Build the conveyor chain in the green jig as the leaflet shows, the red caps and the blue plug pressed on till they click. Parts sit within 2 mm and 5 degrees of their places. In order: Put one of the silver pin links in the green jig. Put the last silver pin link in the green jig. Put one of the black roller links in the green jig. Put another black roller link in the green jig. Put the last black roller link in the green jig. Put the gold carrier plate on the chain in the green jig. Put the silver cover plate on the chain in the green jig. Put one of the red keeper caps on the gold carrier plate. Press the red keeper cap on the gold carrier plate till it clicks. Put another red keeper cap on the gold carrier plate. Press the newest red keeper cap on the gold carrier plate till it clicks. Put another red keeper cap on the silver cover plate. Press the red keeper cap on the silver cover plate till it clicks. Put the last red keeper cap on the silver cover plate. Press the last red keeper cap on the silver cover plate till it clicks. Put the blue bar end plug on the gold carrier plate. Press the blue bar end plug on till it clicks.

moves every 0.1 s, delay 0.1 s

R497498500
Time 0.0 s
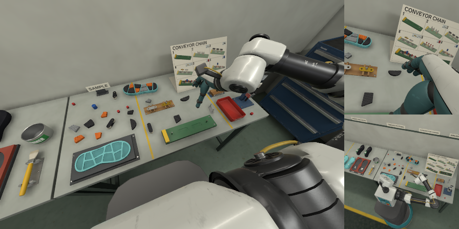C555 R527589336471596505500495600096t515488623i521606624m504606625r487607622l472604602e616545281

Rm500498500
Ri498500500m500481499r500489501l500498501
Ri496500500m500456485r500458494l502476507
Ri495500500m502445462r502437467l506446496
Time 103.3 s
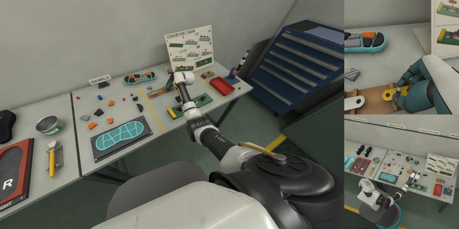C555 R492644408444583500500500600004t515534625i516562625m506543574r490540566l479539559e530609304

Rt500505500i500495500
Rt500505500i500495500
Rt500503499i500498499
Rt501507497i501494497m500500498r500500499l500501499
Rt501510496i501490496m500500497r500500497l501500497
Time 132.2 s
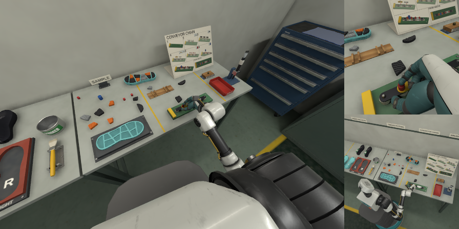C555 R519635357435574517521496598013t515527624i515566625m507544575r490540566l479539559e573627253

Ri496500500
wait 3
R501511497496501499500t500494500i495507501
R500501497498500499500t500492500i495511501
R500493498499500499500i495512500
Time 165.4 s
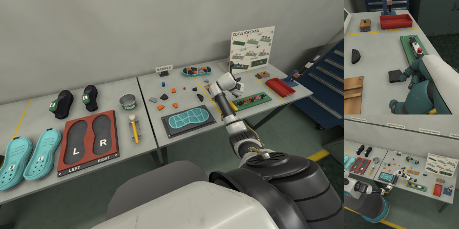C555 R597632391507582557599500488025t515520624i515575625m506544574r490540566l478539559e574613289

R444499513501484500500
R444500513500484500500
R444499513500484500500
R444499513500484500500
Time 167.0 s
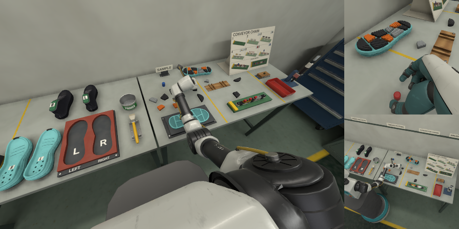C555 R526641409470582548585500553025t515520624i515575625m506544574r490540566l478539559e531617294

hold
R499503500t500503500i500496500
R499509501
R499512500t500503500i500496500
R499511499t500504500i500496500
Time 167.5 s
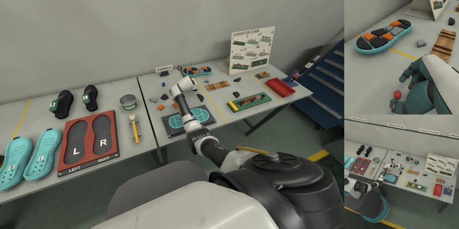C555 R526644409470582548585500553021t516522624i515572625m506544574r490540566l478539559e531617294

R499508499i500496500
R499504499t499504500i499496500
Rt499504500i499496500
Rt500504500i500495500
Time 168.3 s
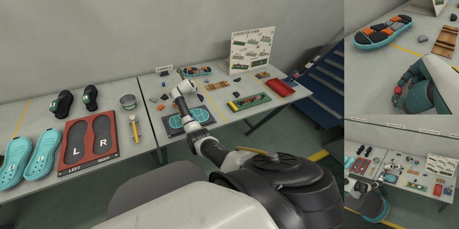C555 R526647409470582548585500553008t515530624i515562626m506544574r490540566l478539559e531618293

Rt500504500i500495500
Rt500503499i500496499r500500499
R500499499t501507498i501492497m500500498r500500497l501500498
R500491499t501511496i502489495m500500497
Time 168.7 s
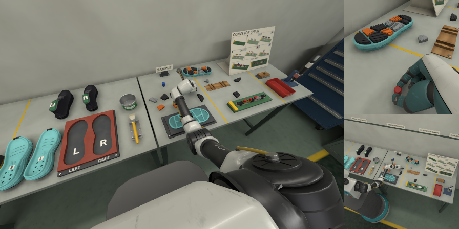C555 R526647409470582548585500553005t515532625i516559626m506544574r490540566l478539559e531618293

R500477499i502490496m500500497r500500497l501500497
R508467497501501500500t501513496i502489496m500500497r500500497
R525467493500505500500t500511497i501491497m500500497r500500497l500500498
R542475489500508500500t500507499i500494499m500500497r500500497l500500498
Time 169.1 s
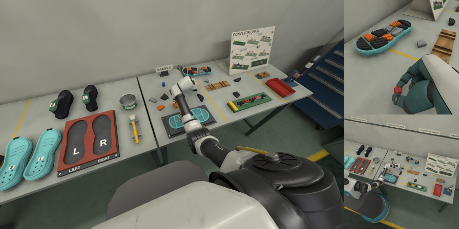C555 R527640409470582549585500552003t515532624i516558625m506544571r490540562l479539556e532617294

R552484487500510500500t500506499i500495499m500500497l500500498
R556492486500511500500i501495499m500500497r500501498l500501498
R556494486500511500500l500501499
R555494486500511500500r500502500l500501500
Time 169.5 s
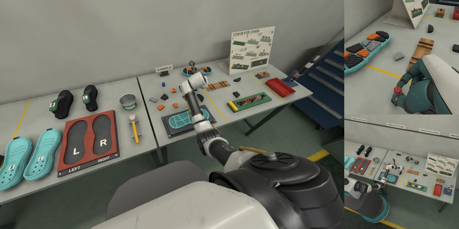C555 R547634405476582552591500541004t515532625i516559626m506544567r490540559l479540554e544619293

R557494486500511500500
R556494487500511500500
R557494486500511499500
R555494486500511499500
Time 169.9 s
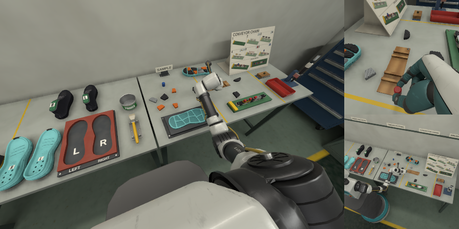C555 R572632400485582556597500525004t515532625i516559626m506544566r490542559l478541554e565617289

R555494486500511500500
R556494486500512500500
R556494486499512500500
R557493487499511500500
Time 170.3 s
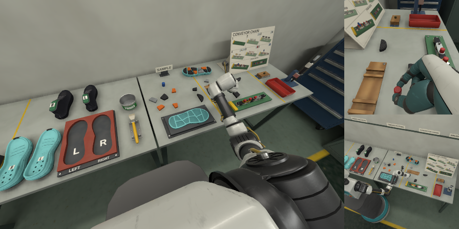C555 R595631395494582557600500509004t515532625i516559626m506544566r490542559l478541554e581611286

R556493487500511500500
R557494486500511499500
R555494486500511499500
R556493486500511500500
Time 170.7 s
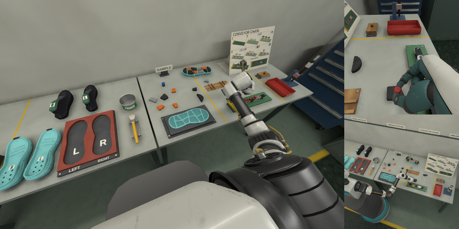C555 R618629390503582557600500494004t515532625i516559626m506544566r490542559l478541554e594601283

R556494486500512500500
R555496487500511500500
R553499487500511500500
R542506489500509500500t502506498m500500501
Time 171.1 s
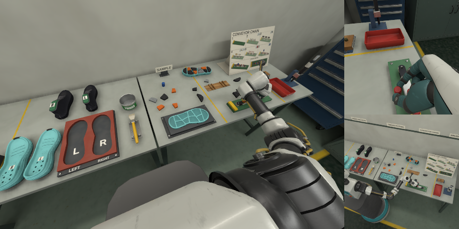C555 R641628385511582556598501479004t515532625i516559626m506544566r490542559l478541554e601593283

R524516493i501494498
R508518497500502499500t502507498i501492498m500500499r500500499
R500510499t500505499i500494498m500500499
R498501499
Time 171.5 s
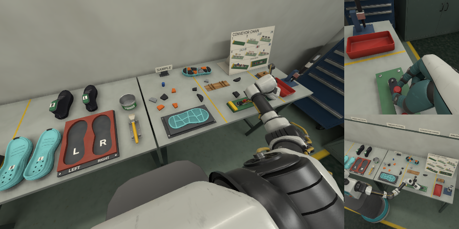C555 R651633383515582555596501473004t516533624i516559626m506544567r490542559l478541554e599595284

Rm500500501
Rt501507498r500500501
hold
R499501499499500499500
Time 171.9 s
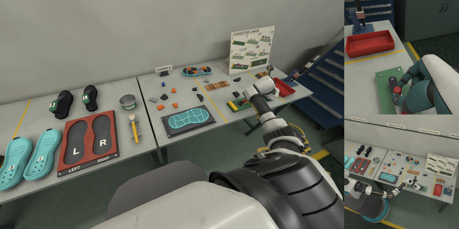C555 R651634383516582555596500473004t515532625i516559625m507544567r490542559l478541554e599595284

R499503499
R499505499499500499500
R499505499
R499504499t500505499
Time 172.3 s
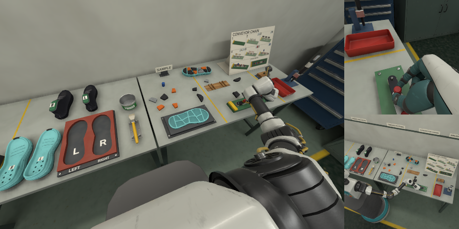C555 R651636383516583554596499473004t516533624i516559626m507544567r490542560l478541554e597597285

R499502499
R500500498
R499500498
R499500498
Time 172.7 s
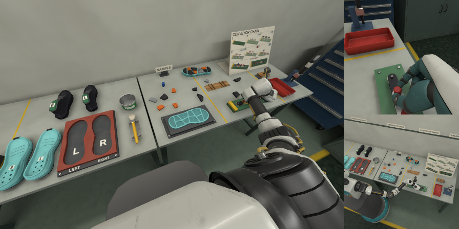C555 R651638383517583554596499473004t516532625i516559625m507544567r490542560l478541554e596598285

hold
hold
Rt500503499i501497499
Rt499500500i500500501
Rt500498500i500502500
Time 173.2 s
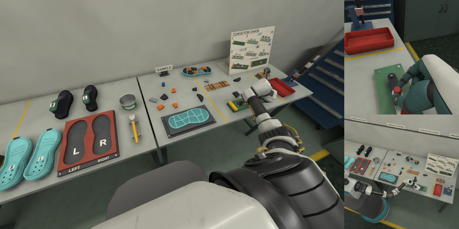C555 R651638383517582554596498473005t516532625i516560626m507544567r490542560l478541554e596598285

Rt500496500i499504500
Rt500494500i499507499m500500502r500499502l500500501
Rt499494500m500499503r500498503l500500502
R499497499t499495500m500498504r500498503
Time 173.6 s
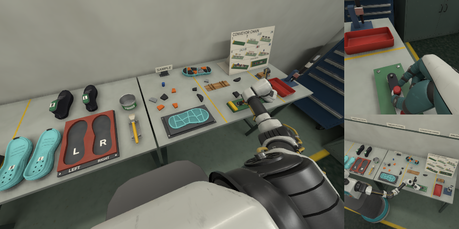C555 R651638383517583554596499473013t516527624i515566625m507544569r490541561l478541555e596598285

Ri500501500m500499504r500499503l500500502
Rt499498500
Rt499502500r500500502l500500502
R498492499t500503500m500501502r500500502l501498503
R496483500
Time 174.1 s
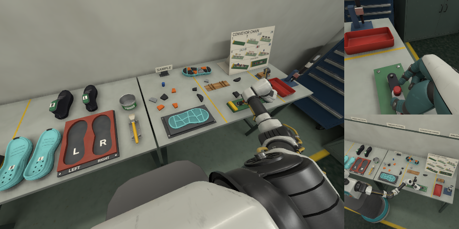C555 R651638383517583554596499473015t515524624i515567625m507543572r490540564l478541557e596598285

R491482502
R486491503
R485502503
R491507501500500501500
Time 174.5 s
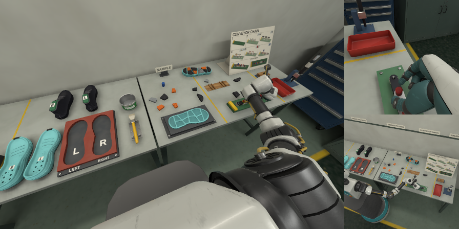C555 R648634384517582554596498473013t515527624i515567625m507543574r490540566l479539559e597597285

R497509499499501502500
R499514498499501503500
R498518498499500504500i499499500
R498520498499500505500
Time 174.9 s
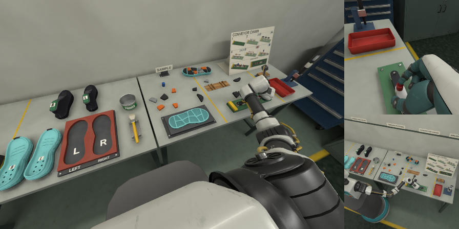C555 R647635385517583554596499472013t515527624i516567625m507544574r490540566l479539559e595598287

R498522498
hold
hold
hold
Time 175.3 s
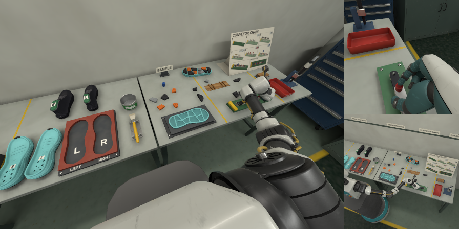C555 R648636385516582554596499472012t515527624i517564624m507544574r490540566l479539559e595598288

Ri497503502
Ri496504502
Ri496505502
Ri495506502
Ri495506502
Ri495507502
Ri495507501
R496524499i494507501
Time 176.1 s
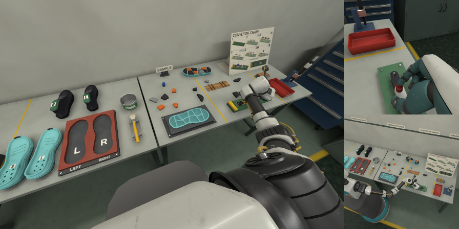C555 R648635386516582555596499472012t515527624i516564625m507544574r490540566l479539559e596598289

R496526498497501506500i494508501
R496526498
Ri495508501
Ri494509501
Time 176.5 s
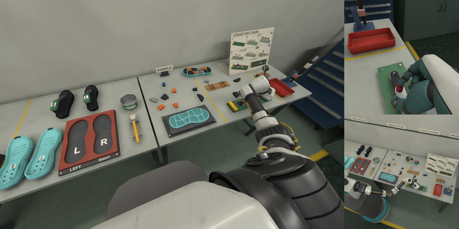C555 R648635386516582554596500472012t515527624i515564625m507544574r490540566l479539559e595598289

hold
Ri494509502
R496521498498500504500i494510502
R496512499499500502500
R497505500499500501500i494510501
R497500502499500500500
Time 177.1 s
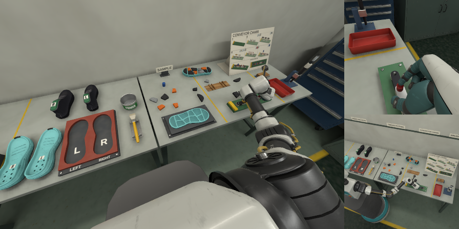C555 R647635385517582554596498472013t515527624i514567626m507544574r490540566l479539559e596598288

R497501501
R497505500500500502500i496505499
R498509498500500503500i498500499
R498513497500500504500i499497499
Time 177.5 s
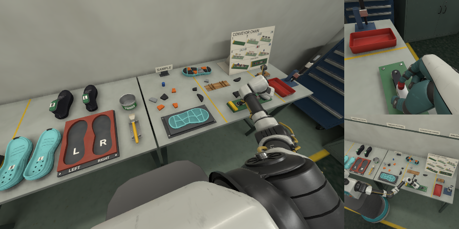C555 R646635385517583553596498472016t515527624i514573627m507544574r490540566l479539559e594599287

R498517497499501504500i499496499
R498521497498501505500i499494499
R497523498i498494499
Ri498494499
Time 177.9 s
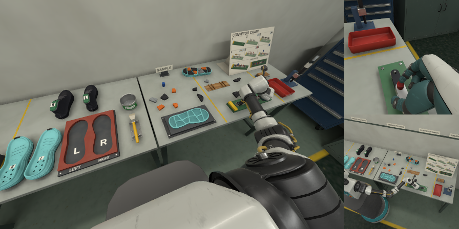C555 R647636386516583554596499472016t515527624i515572626m507544574r490540566l479539559e594599289

Ri498494499
Ri498493499
hold
R494519499t500501500i498499500
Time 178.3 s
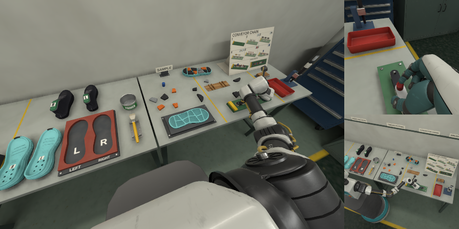C555 R647636386517583554596499472014t515527624i516569625m507544574r490540566l479539559e594599289

R494511500499500504500t501506499i500496500m500500499r500501499l500500499
R495502500499499502500t501510498i501492499m500500497r500500497l500500497
R500496499500499501500t501510497i501489498l501500497
R505492498501499500500i500490498m500500497r500500497
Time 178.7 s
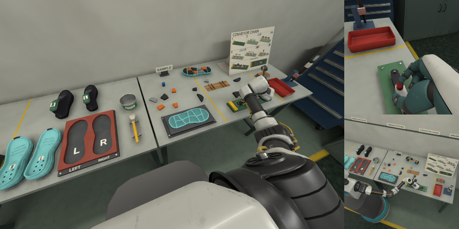C555 R647636385516583553596499472008t516534623i516569625m507544572r491540564l479539557e594599288

R510493496t499491502i499499501m499500503r500500502l500500502
R512495494501500501500i498503501m499500502
R509497494i499504501m500500502l500500503
Rm500500501
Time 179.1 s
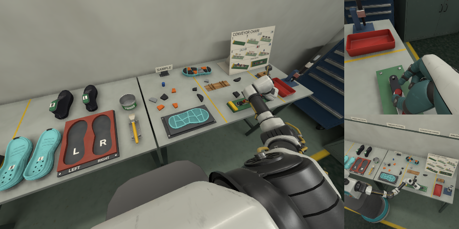C555 R651635383515583554596500473013t515528624i515567625m506543573r491540565l479539559e598596285

hold
hold
hold
R498502499
R498506499
